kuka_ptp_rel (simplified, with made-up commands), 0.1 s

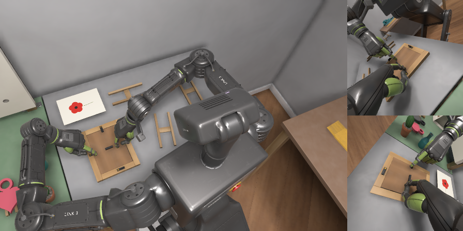R joints 85 10 -94 108 72 -70 37, 330 84 842, -13 -27 -95, 41 86 -30, 0, tips 33 78 95, 29 110 122, 5 40 64, -10 38 59, -22 38 54. L joints 54 58 -55 89 108 -93 -89, 405 284 825, 0 1 -100, 45 89 0, 0, tips 33 -78 95, 31 -112 121, 5 -40 64, -10 -38 58, -22 -37 55. Torso joints 352. Base. Camera -121 298 1908, 36 -34 -87, -58 -81 8

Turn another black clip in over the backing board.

R: PTP_REL {A1 0.45, A2 -0.25, A3 0.53, A4 -0.39, A5 0.69, A6 -0.38, A7 -0.32}
R: SET_index({index_x -0.1, index_y 1.1, index_z -0.9})
L: PTP_REL {A1 0.17, A2 1.09, A3 0.57, A4 1.57, A5 0.78, A6 -0.39, A7 0.91}
